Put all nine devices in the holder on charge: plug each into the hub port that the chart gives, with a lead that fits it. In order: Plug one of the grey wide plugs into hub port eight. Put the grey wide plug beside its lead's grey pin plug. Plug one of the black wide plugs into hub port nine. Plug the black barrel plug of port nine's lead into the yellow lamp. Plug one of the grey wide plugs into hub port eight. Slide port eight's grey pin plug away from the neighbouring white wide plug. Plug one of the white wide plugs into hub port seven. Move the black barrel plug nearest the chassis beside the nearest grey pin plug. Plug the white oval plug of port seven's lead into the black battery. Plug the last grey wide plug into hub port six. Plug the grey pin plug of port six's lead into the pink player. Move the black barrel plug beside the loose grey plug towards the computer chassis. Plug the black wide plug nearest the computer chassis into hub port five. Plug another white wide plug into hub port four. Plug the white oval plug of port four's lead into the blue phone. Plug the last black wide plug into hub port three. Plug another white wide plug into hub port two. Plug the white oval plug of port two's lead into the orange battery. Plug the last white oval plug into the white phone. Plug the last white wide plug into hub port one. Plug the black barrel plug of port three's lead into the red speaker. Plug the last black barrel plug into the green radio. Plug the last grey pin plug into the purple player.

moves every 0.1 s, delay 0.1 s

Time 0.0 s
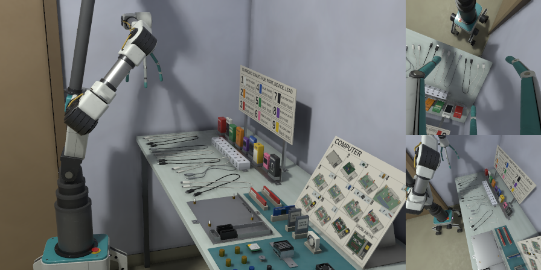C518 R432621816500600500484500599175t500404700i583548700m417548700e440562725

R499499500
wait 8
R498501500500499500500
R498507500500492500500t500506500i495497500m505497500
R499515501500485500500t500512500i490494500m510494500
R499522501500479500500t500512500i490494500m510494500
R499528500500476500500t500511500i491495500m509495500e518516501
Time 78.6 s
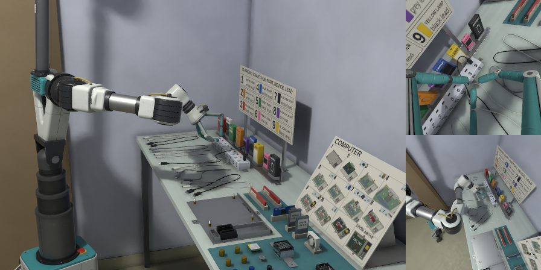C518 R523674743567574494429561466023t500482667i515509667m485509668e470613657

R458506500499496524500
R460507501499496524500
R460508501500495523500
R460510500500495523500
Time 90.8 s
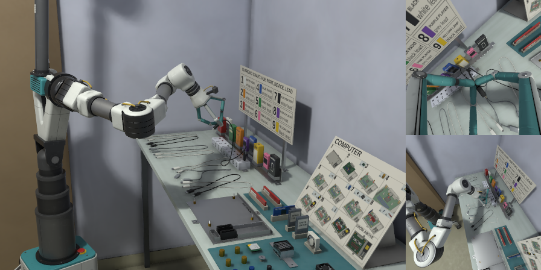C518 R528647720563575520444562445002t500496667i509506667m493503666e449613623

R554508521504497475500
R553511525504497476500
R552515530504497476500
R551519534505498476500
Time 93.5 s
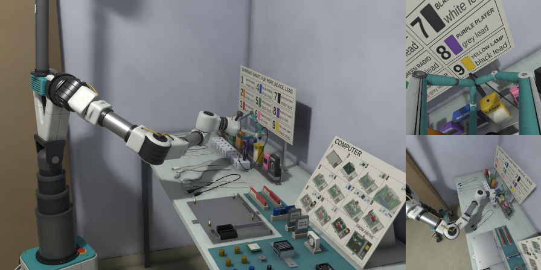C518 R574663749592525530492587451002t500496667i509506668m493503667e459647651

R497503500
R499503501
R500503502
R501503502
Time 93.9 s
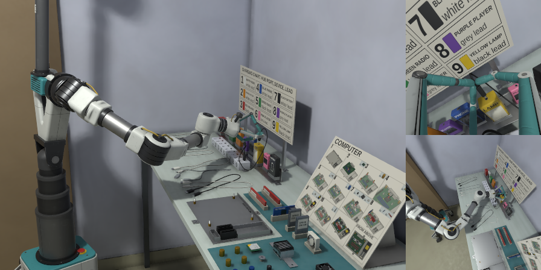C518 R573664749592525530492587451002t500496667i509506668m493503667e458648651

R501503502
R501503502
R500502502
R500502501
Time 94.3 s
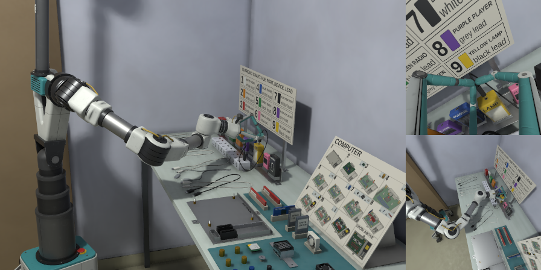C518 R574666750592525530492587451002t500496667i509506668m493503667e458649652

R499501501
R498502500
hold
R498501500
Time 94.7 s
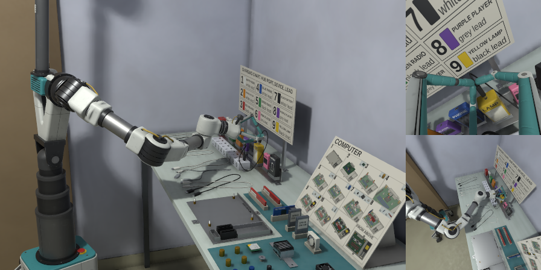C518 R574667750592525530493587451002t500496667i509506668m493503667e458649653

Ri494496496m504499498
Rt500505497
Ri493496496m505498498
hold
R498500500500500501500
R497500500499502503500
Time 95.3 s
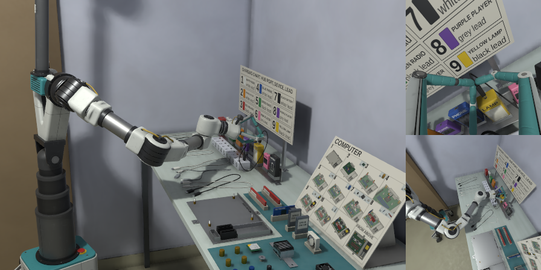C518 R574667750592525530492587451002t500496667i509506668m494503667e458649653

R496501499499504506500
R495501499498505508500
R494502499498505510500
R493502499497505510500
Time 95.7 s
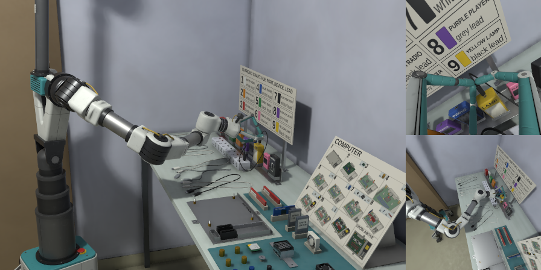C518 R574667749592531526485586450002t500496667i509505668m494502667e459648653

R493503499497505511500
R494504500497506511500
R495505500497506510500
R496507500498504507500
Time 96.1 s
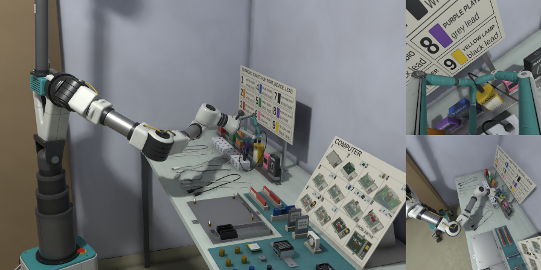C518 R572668749589542520473582449002t500496667i510505668m494502667e461646656

R497508499
R497510499499501502500
R498511499
R499513499
